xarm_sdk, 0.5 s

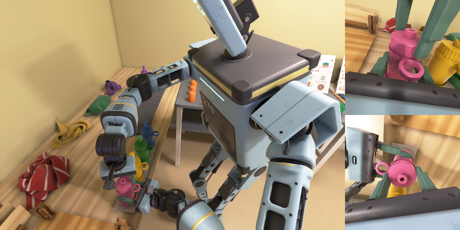R 502 76 122, 0 0 -100, 99 -10 0, 59. L 501 77 71, 78 -60 -17, -61 -79 -1, 58. Base. Camera 445 464 718, -26 -75 -61, -95 32 1
right.set_servo_cartesian([501.7, 76.2, 122.1, -179.8, -0.1, 84.0])
right.set_gripper_position(454)
left.set_servo_cartesian([500.9, 77.2, 71.0, -178.1, -80.1, -39.2])
left.set_gripper_position(444)
base.move(0.0, 0.0, 0.0)

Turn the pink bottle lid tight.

right.set_servo_cartesian([501.9, 76.3, 122.2, -179.8, -0.2, 84.2])
right.set_gripper_position(570)
left.set_servo_cartesian([500.8, 77.1, 71.1, -177.9, -80.1, -39.4])
left.set_gripper_position(368)
base.move(0.1, 0.0, 0.0)
